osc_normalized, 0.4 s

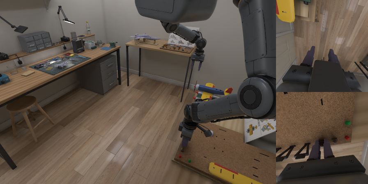R 26 -200 870, 0 0 -100, -85 -52 0, 16. L 565 274 991, 0 0 -100, -53 85 0, 48. Base. Camera -459 -547 1534, 41 73 -55, 87 -49 1

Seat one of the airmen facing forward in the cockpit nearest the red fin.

[0.104, 0.007, 0.457, -0.027, -0.013, -0.013, 1.00, 0.000, 0.000, 0.000, 0.000, 0.000, 0.000, -0.02, 0.000, 0.000, 0.000]
